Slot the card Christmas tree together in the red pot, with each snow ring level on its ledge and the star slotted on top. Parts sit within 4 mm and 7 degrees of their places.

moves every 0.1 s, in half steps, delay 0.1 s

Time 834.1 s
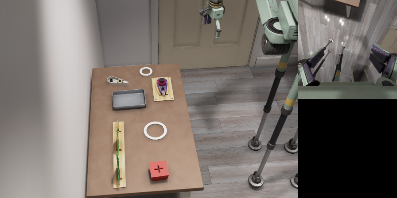C545 R574773634499600500471500596120e641738689

hold
B504502500
B514506500
B528511500
B540516501
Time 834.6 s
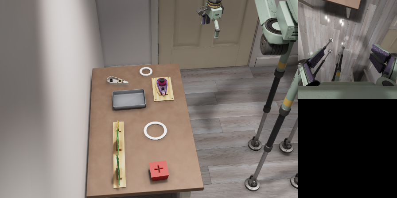C545 R569773632499600500471500596120e635738687

B549520501
B554522501
B554522501
B552521501
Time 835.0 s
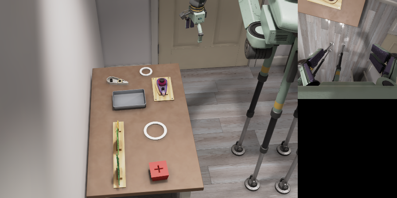C545 R545773624499600500471500596120e612738679

B545518500
B535514500
B522509500
hold
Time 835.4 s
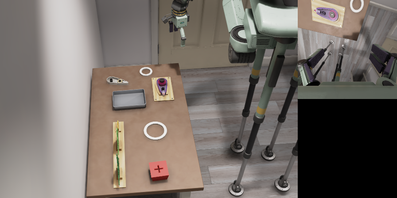C545 R529774618500600500471500596120e595738674

hold
hold
hold
hold
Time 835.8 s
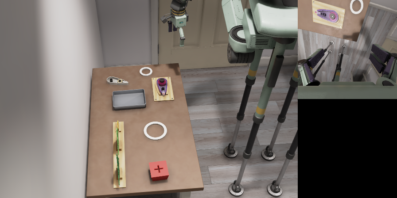C545 R529773618499600500471500596120e596738674

hold
hold
R483502474496492503460
R463506445491484507460
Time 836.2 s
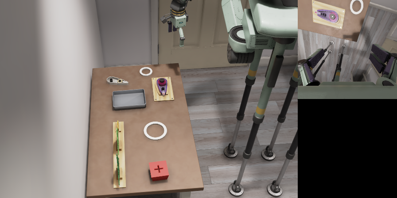C545 R528773616498600499469501595120e594738674

R450510423487480508460
R445514414485476510460
R443516414482472512460
R443516412480472513460
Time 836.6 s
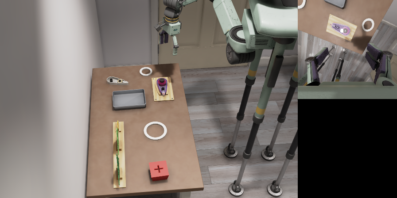C545 R516776599493599487452508587094e578741671

R443518412480472513460
R445518414480472513460
R445518414480470513460
R447516416480470513464
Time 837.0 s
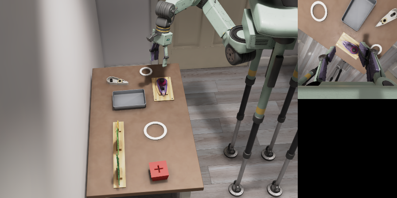C545 R504780580489595471434514573057e562748667

R447516416480470515500
R447516414480472515500
R449514416480472513500
R448512418480472513500
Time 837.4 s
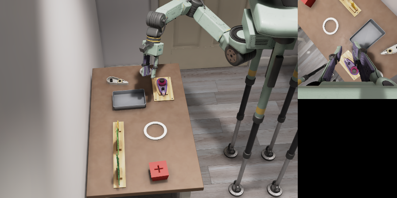C545 R492783561488589456418516555030e547757660

R449512416480470513500
R449512416480470513500
R447512416480472513500
R447512412480472515500
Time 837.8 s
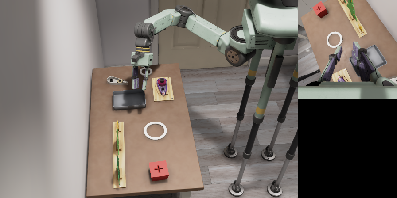C545 R481786543492581441407514533030e534766650

R445510410480472515500
R445510410482472514500
R445508410482472514500
R445508410482472514500
